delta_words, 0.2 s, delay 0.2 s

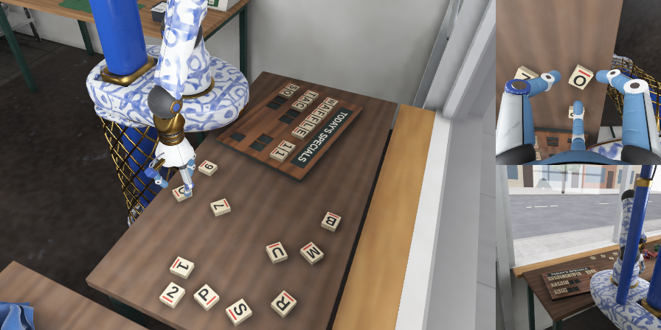R -172 720 687, 1 100 0, -54 0 84, 63, tips 0 -39 147, 34 20 147, -34 20 147. Base. Camera 777, 0 69 72, 100 0 0

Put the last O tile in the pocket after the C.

R right 3 down 23 away 1 tipaway 0 open 1t500500500i500501500m500500500 B500500500
